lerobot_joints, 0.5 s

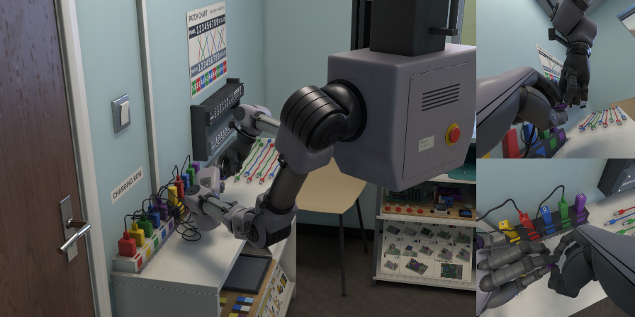R joints 51 -15 47 11 -78 28, 668 -21 102, -34 52 -78, 91 -3 -41, 0, tips 15 34 108, 22 55 109, 5 45 63, -12 42 56, -28 40 51. L joints 25 -5 63 109 -42 -95, 668 -2 108, 60 -70 -38, -42 12 -90, 23, tips 19 -28 125, 22 -66 125, 5 -66 125, -11 -32 67, -26 -32 61. Torso joints 457. Base. Camera -715 990 785, 75 -58 -34, -62 -79 -3
{"right_j1.pos": 51.0, "right_j2.pos": -14.9, "right_j3.pos": 47.2, "right_j4.pos": 10.8, "right_j5.pos": -78.4, "right_j6.pos": 27.9, "right_grip.pos": 0, "right_thumb_x.pos": 15.3, "right_thumb_y.pos": 34.3, "right_thumb_z.pos": 108.4, "right_index_x.pos": 21.6, "right_index_y.pos": 54.6, "right_index_z.pos": 108.9, "right_middle_x.pos": 5.0, "right_middle_y.pos": 44.7, "right_middle_z.pos": 62.7, "right_ring_x.pos": -11.7, "right_ring_y.pos": 42.2, "right_ring_z.pos": 55.9, "right_little_x.pos": -27.7, "right_little_y.pos": 39.8, "right_little_z.pos": 51.0, "left_j1.pos": 24.9, "left_j2.pos": -4.6, "left_j3.pos": 63.5, "left_j4.pos": 108.8, "left_j5.pos": -41.5, "left_j6.pos": -95.4, "left_grip.pos": 24, "left_thumb_x.pos": 18.8, "left_thumb_y.pos": -28.3, "left_thumb_z.pos": 124.7, "left_index_x.pos": 22.2, "left_index_y.pos": -66.2, "left_index_z.pos": 125.1, "left_middle_x.pos": 5.0, "left_middle_y.pos": -65.6, "left_middle_z.pos": 124.9, "left_ring_x.pos": -10.6, "left_ring_y.pos": -32.3, "left_ring_z.pos": 66.8, "left_little_x.pos": -25.9, "left_little_y.pos": -32.2, "left_little_z.pos": 60.6, "t1.pos": 457.2, "forward.pos": 0.0, "left.pos": 0.0, "turn_left.pos": 0.0}

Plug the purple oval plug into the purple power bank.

{"right_j1.pos": 51.0, "right_j2.pos": -15.0, "right_j3.pos": 47.2, "right_j4.pos": 10.8, "right_j5.pos": -78.4, "right_j6.pos": 27.9, "right_grip.pos": 0, "right_thumb_x.pos": 15.3, "right_thumb_y.pos": 38.3, "right_thumb_z.pos": 106.4, "right_index_x.pos": 21.5, "right_index_y.pos": 51.5, "right_index_z.pos": 108.9, "right_middle_x.pos": 5.0, "right_middle_y.pos": 44.7, "right_middle_z.pos": 63.7, "right_ring_x.pos": -11.6, "right_ring_y.pos": 42.2, "right_ring_z.pos": 55.8, "right_little_x.pos": -27.5, "right_little_y.pos": 39.9, "right_little_z.pos": 50.9, "left_j1.pos": 24.9, "left_j2.pos": -4.6, "left_j3.pos": 63.5, "left_j4.pos": 108.7, "left_j5.pos": -41.6, "left_j6.pos": -95.2, "left_grip.pos": 0, "left_thumb_x.pos": 21.8, "left_thumb_y.pos": -48.0, "left_thumb_z.pos": 122.2, "left_index_x.pos": 19.9, "left_index_y.pos": -31.4, "left_index_z.pos": 107.8, "left_middle_x.pos": 5.0, "left_middle_y.pos": -65.7, "left_middle_z.pos": 124.9, "left_ring_x.pos": -11.0, "left_ring_y.pos": -32.7, "left_ring_z.pos": 67.5, "left_little_x.pos": -25.8, "left_little_y.pos": -32.8, "left_little_z.pos": 60.3, "t1.pos": 457.2, "forward.pos": -0.1, "left.pos": 0.2, "turn_left.pos": 0.0}
